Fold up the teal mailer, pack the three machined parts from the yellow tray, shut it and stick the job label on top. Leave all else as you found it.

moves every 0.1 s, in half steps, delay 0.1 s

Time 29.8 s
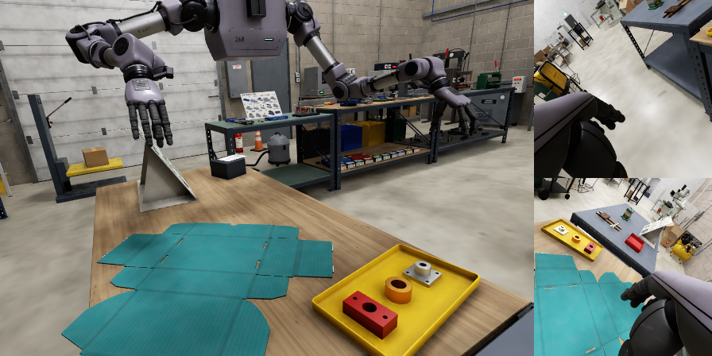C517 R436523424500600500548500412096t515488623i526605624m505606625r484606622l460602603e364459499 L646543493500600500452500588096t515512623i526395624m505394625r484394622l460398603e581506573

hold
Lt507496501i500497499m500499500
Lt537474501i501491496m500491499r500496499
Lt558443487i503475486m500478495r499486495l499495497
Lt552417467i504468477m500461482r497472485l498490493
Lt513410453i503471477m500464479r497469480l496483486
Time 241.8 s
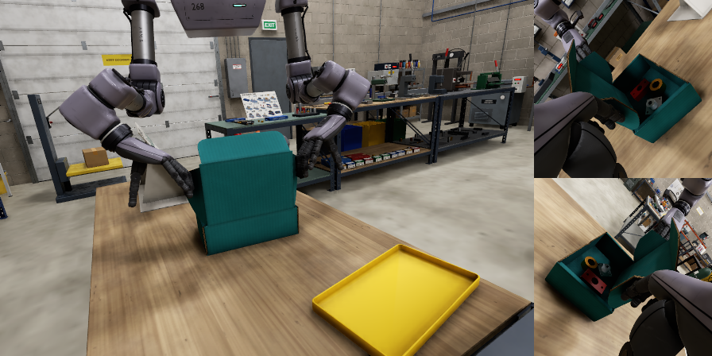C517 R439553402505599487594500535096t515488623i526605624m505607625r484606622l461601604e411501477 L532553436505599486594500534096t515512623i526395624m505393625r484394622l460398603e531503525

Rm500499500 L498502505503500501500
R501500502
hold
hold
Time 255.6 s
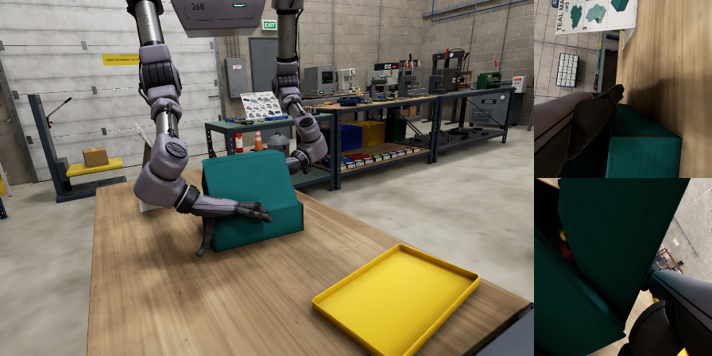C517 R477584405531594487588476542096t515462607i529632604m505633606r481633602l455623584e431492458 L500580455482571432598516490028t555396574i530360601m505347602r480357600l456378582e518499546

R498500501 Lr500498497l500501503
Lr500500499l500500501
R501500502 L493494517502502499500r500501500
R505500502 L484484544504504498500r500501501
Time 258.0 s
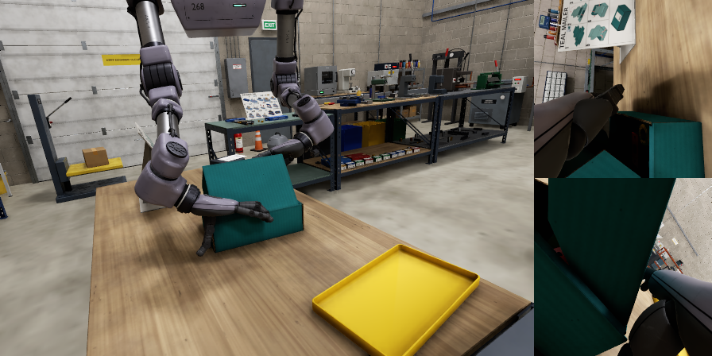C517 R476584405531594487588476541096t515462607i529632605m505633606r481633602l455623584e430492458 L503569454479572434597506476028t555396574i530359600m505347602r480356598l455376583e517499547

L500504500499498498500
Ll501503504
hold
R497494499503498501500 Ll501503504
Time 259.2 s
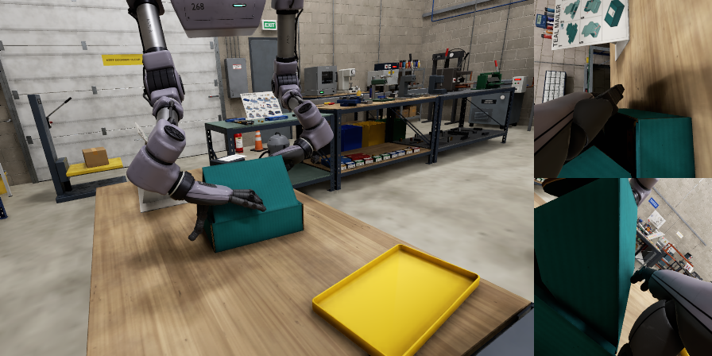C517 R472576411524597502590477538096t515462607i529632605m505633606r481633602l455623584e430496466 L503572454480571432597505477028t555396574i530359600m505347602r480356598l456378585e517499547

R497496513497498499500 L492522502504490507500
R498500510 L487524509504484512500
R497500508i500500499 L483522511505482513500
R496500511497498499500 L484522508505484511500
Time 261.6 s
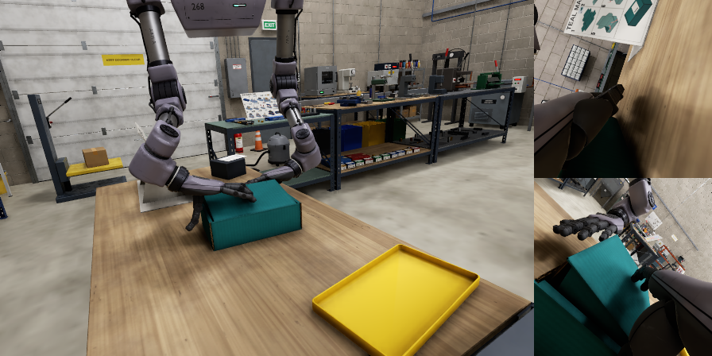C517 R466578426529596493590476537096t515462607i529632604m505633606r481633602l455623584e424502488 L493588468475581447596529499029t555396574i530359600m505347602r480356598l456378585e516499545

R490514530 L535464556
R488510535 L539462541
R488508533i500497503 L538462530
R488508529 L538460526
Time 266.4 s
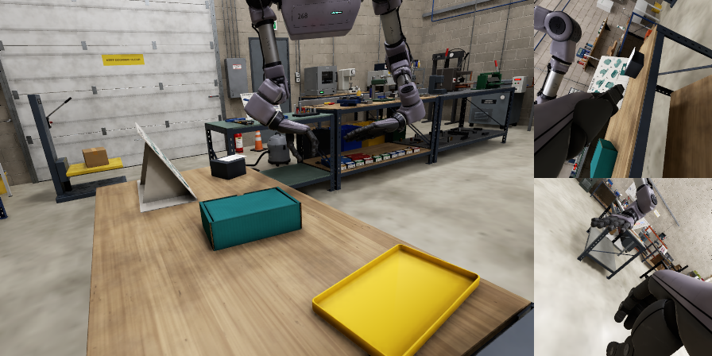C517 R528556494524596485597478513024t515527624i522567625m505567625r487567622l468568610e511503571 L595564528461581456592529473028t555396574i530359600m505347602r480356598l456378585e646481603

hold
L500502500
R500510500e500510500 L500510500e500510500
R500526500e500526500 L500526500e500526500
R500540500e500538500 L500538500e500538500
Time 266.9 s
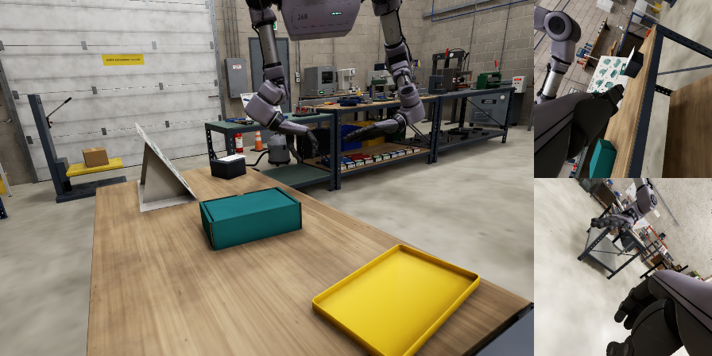C517 R528558494524596485597478513024t515527624i522567625m505567625r488566622l468568610e511504571 L595566528461581456592529473028t555396574i530359600m505347602r480356598l456378585e645482603

R500540500e500540500 L500538500e500540500
R500530500e500534500 L500530500e503532501
R500514500e501520502 L500516500e503518501
hold
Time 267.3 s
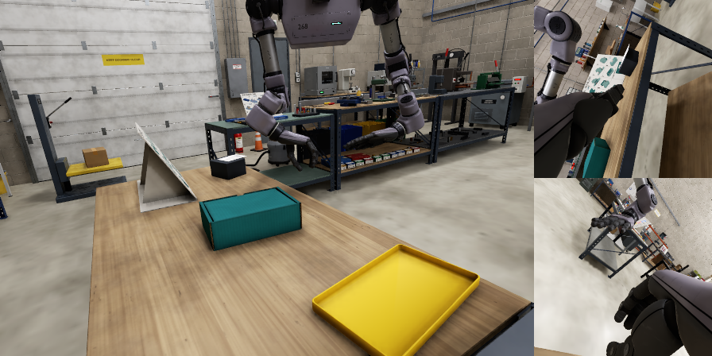C517 R528566494524596485597478513024t515527624i522567625m505567625r488566622l468568610e511512571 L595573528461581456592530473028t555396574i530359600m505347602r480356598l456378585e646490603

hold
R490498503496510502500
R480496505496520504500
R472496512494526505500
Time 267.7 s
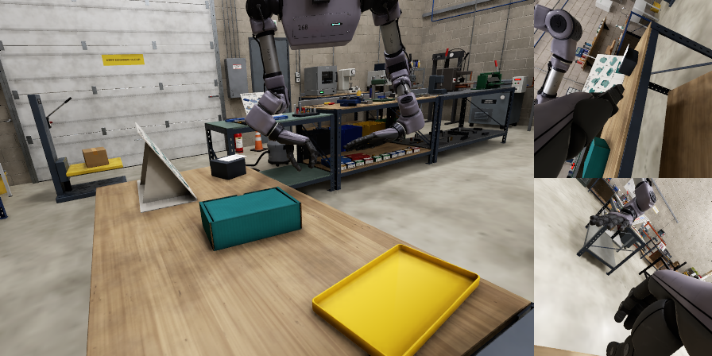C517 R527565494522596482597479508024t515527624i522567625m505567625r488566622l468568610e510512573 L595573528461581456592529473028t555396574i530359600m505347602r480356598l456378585e646491603

R468494512490530507500
R462492513490532507500
R460490514492534506500
R460490514491534504500
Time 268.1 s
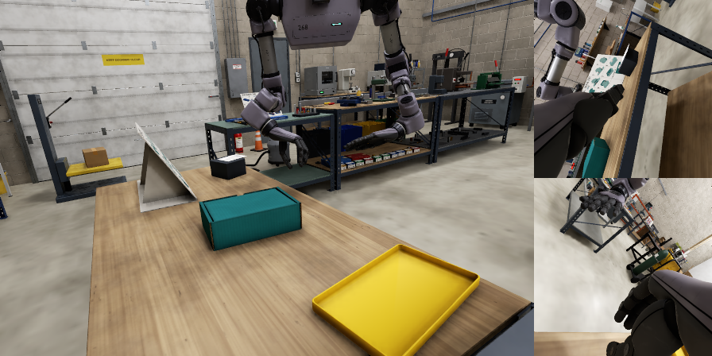C517 R519564496513595473598483487024t515527624i522567625m505567625r488566622l468568610e508511584 L595573528461581456592530473028t555396574i530359600m505347602r480356598l456378585e646491603

R460492514491534504500
R458492514490534503500
R456492515490532503500
R456492515492532502500
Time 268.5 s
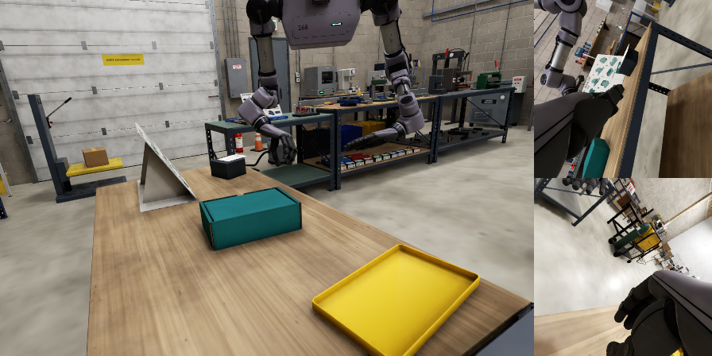C517 R510562499502594465592484464024t515527624i522567625m505567625r488566622l468568610e503508597 L595573528461581456592530473029t555396574i530359600m505347602r480356598l456378585e646491603

R454490516491534500500
R454490519489532501500
R452490520489532501500
R453490522488532499500
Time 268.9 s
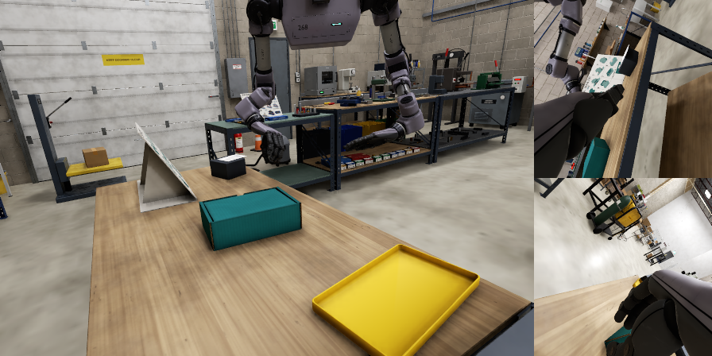C517 R499559502493591459580481444024t515527624i522567625m505567625r488566622l468568610e498503609 L595573528461581456592530473029t555396574i530359600m505347602r480356598l456378585e646491603

R452492524487532497500
R451492527487530497500
R453492526487528496500
R454492530486530494500
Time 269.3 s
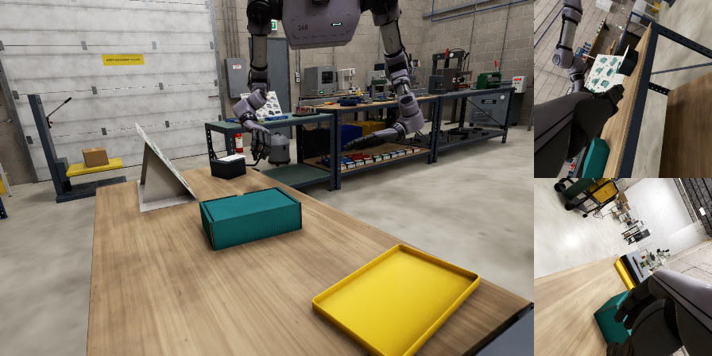C517 R487557507485587453563472427024t515527624i522567625m505567625r488566622l468568610e489494621 L595573528461581456592530473029t555396574i530359600m505347602r480356598l456378585e646491603

R456494533486530494500
R459496534485528492500
R460496536484528490500
R464496536486528489500
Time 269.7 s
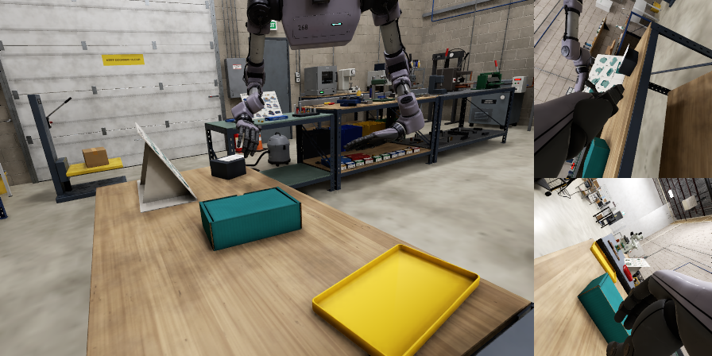C517 R477555514480583447543459420024t515527624i522567625m505567625r488566622l468568610e485486629 L595573528461581456592530473029t555396574i530359600m505347602r480356598l456378585e646491603

R470498538486528489500
R474500538484530490500
R475500539484530490500
R480500541483530488500
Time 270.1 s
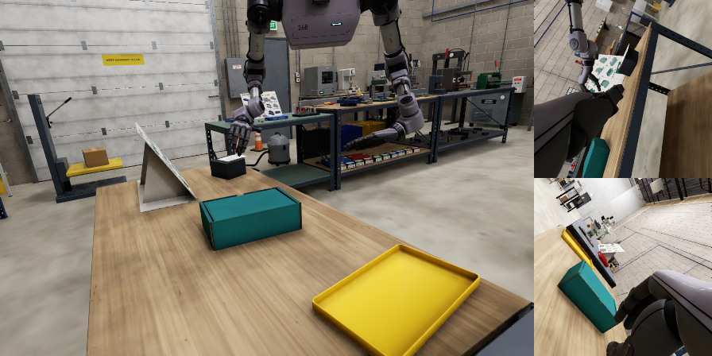C517 R471554522476578443522447418024t515527624i522567625m505567625r488566622l468568610e487481634 L595573528461581456592529473029t555396574i530359600m505347602r480356598l456378585e646491603

R482502540483530488500
R487504540483528488500
R489504541484528490500
R490504543482528491500 Li500499499
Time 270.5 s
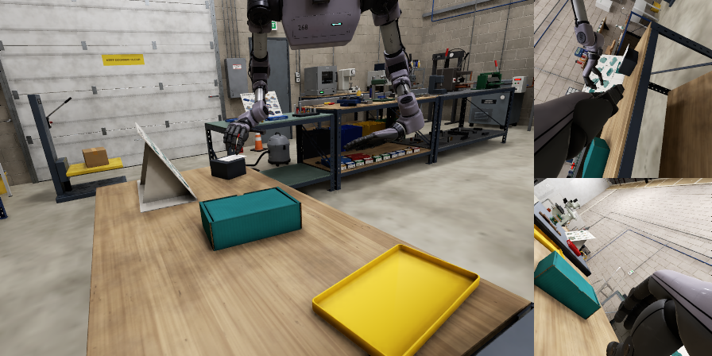C517 R467554530471574439501437422024t515527624i522567625m505567625r488566622l468568610e492479636 L595573528461581456592529473029t555396574i530359600m505347602r480356598l456378585e646491603

R494504546482528491500
R497506548482528491500 Li500498497
R497506553483528493500 Li500499498
R499508556481526494500
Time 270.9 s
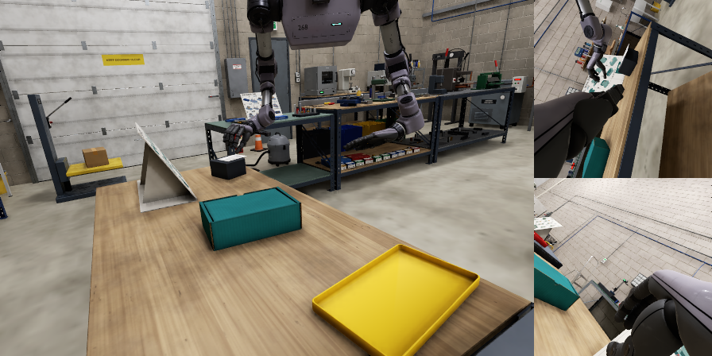C517 R465555540463568437481428434024t515527624i522567625m505567625r488566622l468568610e501478637 L595573528461581456592529473029t555396574i530358599m505347602r480356598l456378585e646491603

R501508560482524496500 Li500500499
R506510566482524496500 Li500499499
R510512573483522497500 Li500499499
R513514579484518499500 Li500499499
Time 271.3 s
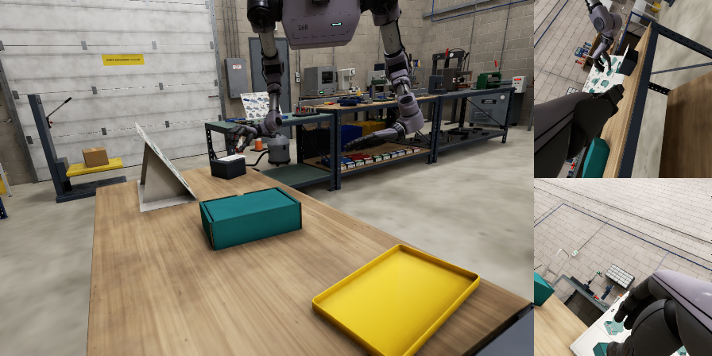C517 R466556554454561435467421449024t515527624i522567625m505567625r488566622l468568610e509478637 L595573528461581456592529473028t555396574i530360601m505347602r480356598l456378585e646491603

R516516586485518501500 Li500498498
R519518591489514501500 Li500497496
R523520596492510502500
R524520602496506502500 Li500499499
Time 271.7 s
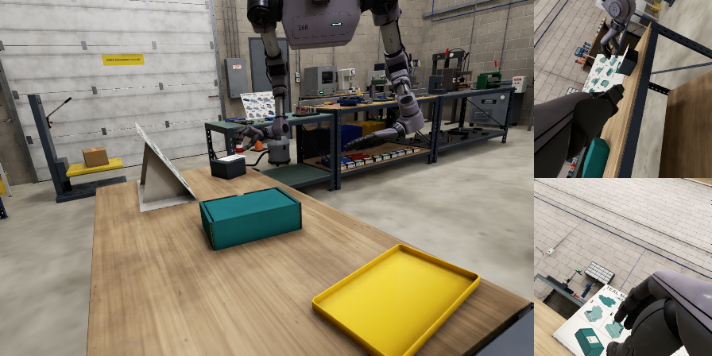C517 R469560574446554435462416461024t515527624i522567625m505567625r488566622l468568610e514478635 L595573528461581456592529473029t555396574i530358599m505347602r480356598l456378585e646491603

R526520601501504502500 Li500500499
R524520593504502500500
R521518581508500498500 Li500499498
R514512560509500500500
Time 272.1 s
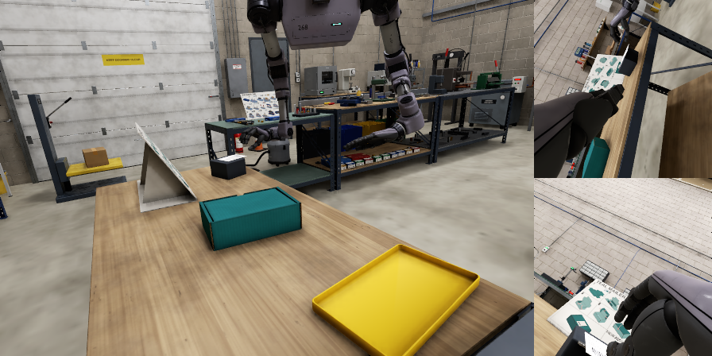C517 R474563595445554437462416462024t515527624i522567625m505567625r488566622l468568610e516480634 L595573528461581456592529473029t555396574i530359599m505347602r480356598l456378585e646491603

R510510542509500500500 Li500498498
R505506520
hold
hold
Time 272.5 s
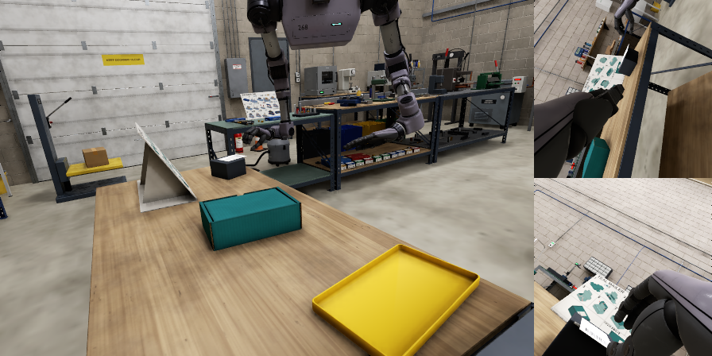C517 R476565603445557439462418458024t515527624i522567625m505567625r488566622l468568610e516480634 L595573528461581456592529473030t555396574i530357597m505347602r480356598l456378585e646491603

hold
hold
hold
R498500501
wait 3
R485534483496500502500
R469560464492500506500
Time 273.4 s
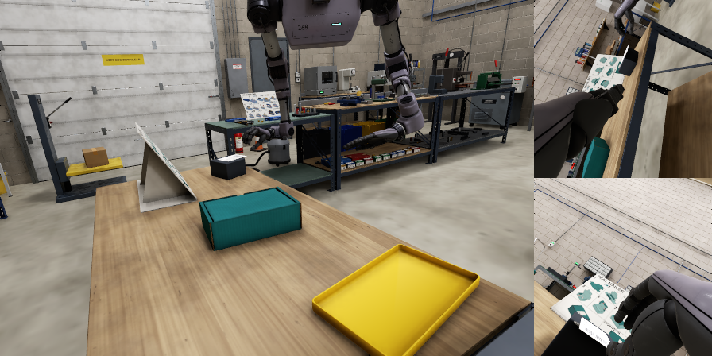C517 R475566603445557439462418458024t515527624i522567625m505567625r488566622l468568610e515480634 L595573528461581456592529473030t555396574i530357597m505347602r480356598l456378585e646491603

R459546449
R460518455499500503500
R463504467
R469500469
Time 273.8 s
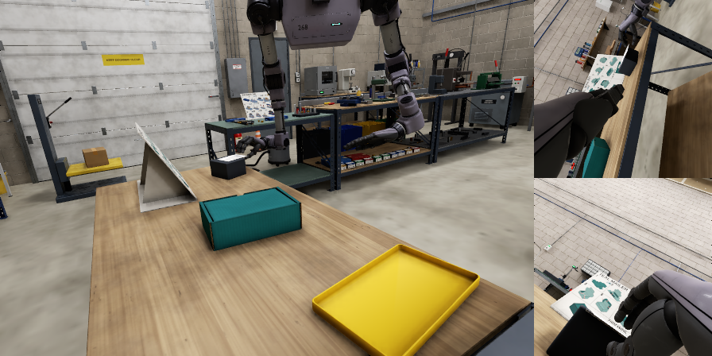C517 R467574593443553437465415461024t515527624i522567625m505567625r488566622l468568610e510492624 L595573528461581456592529473030t555396574i530357597m505347602r480356598l456378585e646491603

R483500479
hold
hold
R500500500
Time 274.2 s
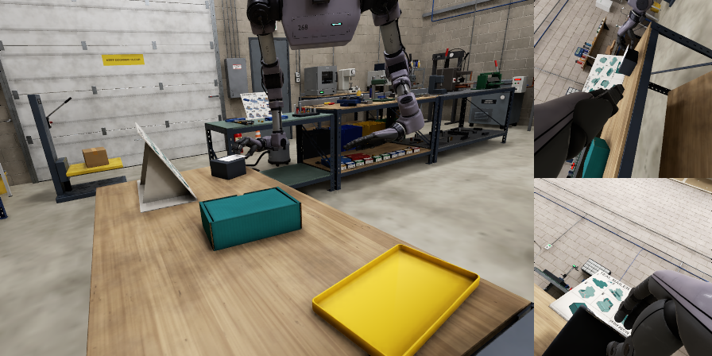C517 R464574590443553437464415460024t515527624i522567625m505567625r488566622l468568610e508491625 L595573528461581456592529473030t555396574i530357597m505347602r480356598l456378585e646491603

Rt500501500i500499500m500498500r500498500l501498500
Rt500505500i500495500m500495500r500495500l501494500
Rr500495500
Ri500495500m500495500r500495500l501494500
Rt500504500i500495500m500495500r500494500l501494500
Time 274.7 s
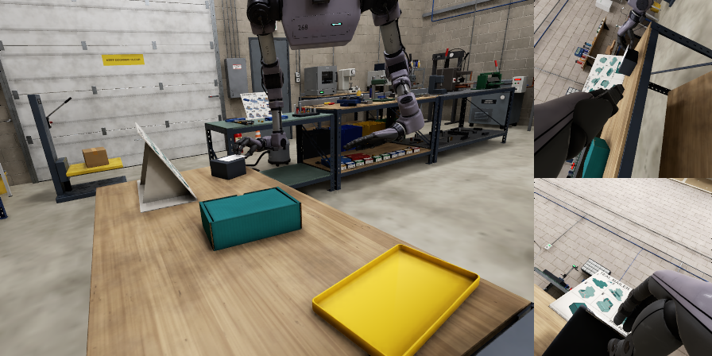C517 R464574590443553437464415460016t515532624i522562625m505562625r488562622l469562610e508491625 L595573528461581456592529473030t555396574i530357597m505347602r480356598l456378585e646491603

Rt500504500i500495500m500495500r500494500l501494500
Rt500504500i500495500m500495500r501494500l501494500
Rt500504500i500495500m500495500r501494500l501494500
Rt500504500i499495500m500499500
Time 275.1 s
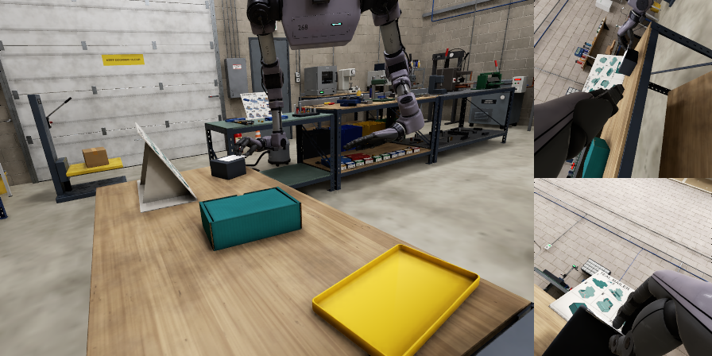C517 R464574590443553437464415461006t515536624i521557626m505557626r489555622l470555610e508491625 L595573528461581456592529473030t555396574i530357597m505347602r480356598l456378585e646491603

Rt500504500i500499500r500499499
Rt500505500i500501499
Rt500506500
Rt500508497i499493498m500497499r500499500l500498500
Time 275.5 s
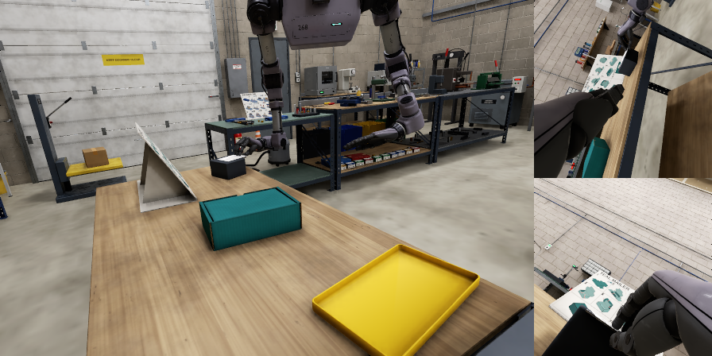C517 R464574590443553437464415460003t515539625i521557626m505557626r489554622l471552610e508491625 L595573528461581456592529473030t555396574i530357597m505347602r480356598l456378585e646491603

hold
Ri499491498m500495498r500498499
Rt501508497i499493498
Rt501509497
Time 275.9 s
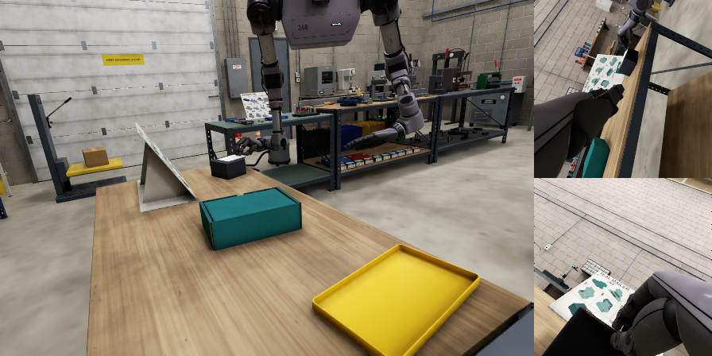C517 R464574590443553437465415461001t515539624i521554625m505556625r489553621l471550610e508491625 L595573528461581456592529473030t555396574i530357597m505347602r480356598l456378585e646491603

Rt501510497
Rt501511496
Rt502512496i499493498
Rt502513495i499492497m500495498
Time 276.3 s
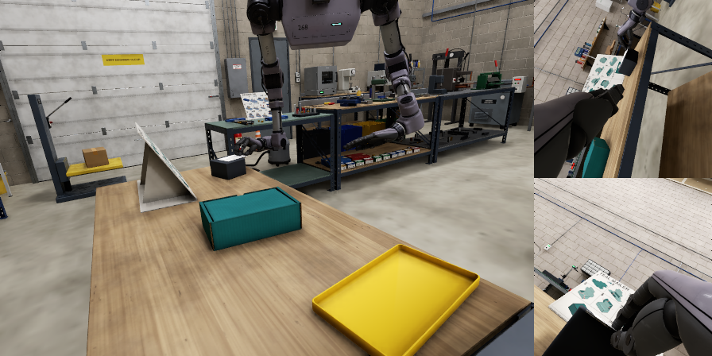C517 R464574590443553437465415461000t515540624i521554626m505556625r489553621l471550610e508491625 L595573528461581456592529473030t555396574i530357597m505347602r480356598l456378585e646491603

hold
Rt502515495i499491497
hold
R500496500t502516494i499489496m500494497
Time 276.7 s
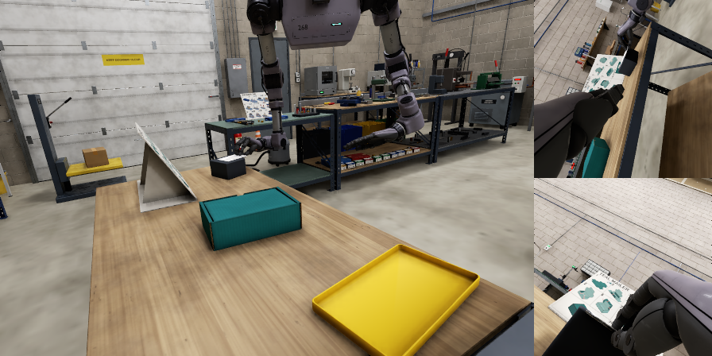C517 R464573590443553437465415461000t515540624i521554626m505556625r489553621l471550610e508491625 L595573528461581456592529473030t555396574i530357597m505347602r480356598l456378585e646491603

R499486498t502517493i499488495
R500474500
R502462504t503518493i499487495m500495498r500498499l500499500
R509450509
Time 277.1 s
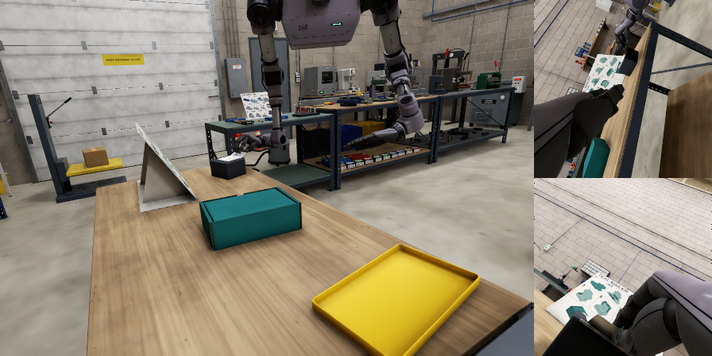C517 R464568589443553437464415461000t515543623i521553625m505554625r489552621l471550610e509485631 L595573528461581456592530473030t555396574i530357597m505347602r480356598l456378585e646491603

R513442513t504518492i499487495m500494498r500499500
R514442506500498500500t504519491i499486494m500493497
R513448494498496501500t504521490i499485493m500492496
R510464470498492501500
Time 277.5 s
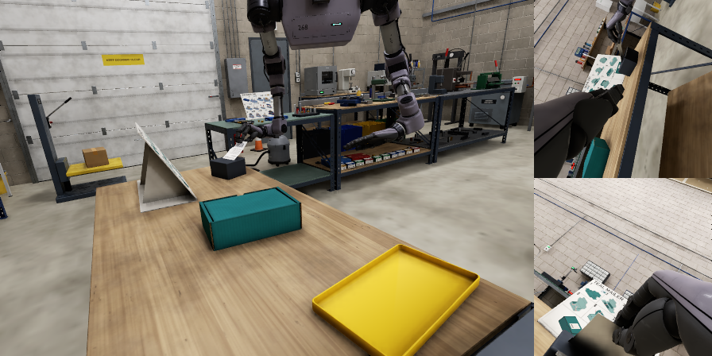C517 R466557591444554437464416460000t515543623i521553626m505554625r489552621l472549610e511475638 L595573528461581456592530473030t555396574i530357597m505347602r480356598l456378585e646491603

R505476448498486501500t504522490i499484493r500499500
R503486427498482501500t504523489i499483493m500491496
R502490416500482500500t505524488i499483492r500498499
R504492406500480500500
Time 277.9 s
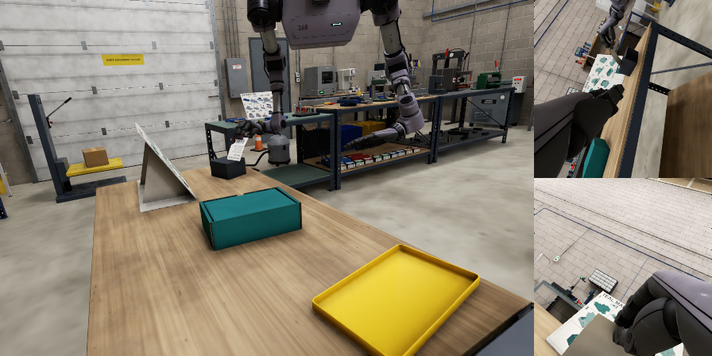C517 R468552576451553431470415456000t515544623i521553626m505554625r489551621l472549610e511472640 L595573528461581456592529473030t555396574i530357597m505347602r480356598l456378585e646491603

R506494405500478500500t505526487i498481491m500491495
R506496401500478500500
R506498401500478500500t505528486i498480491m500490495
R507498398500476500500t506528485i498480490
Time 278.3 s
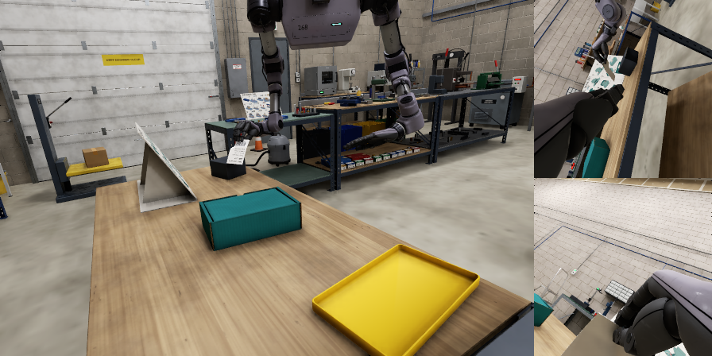C517 R470551554463553424477415452000t515544623i521553626m505554625r489550620l472549610e509477637 L595573528461581456592529473030t555396574i530357597m505347602r480356598l456378585e646491603

R505498399499476498500
R503498395499478498500
R504500397500478500500
R506498396500476500500
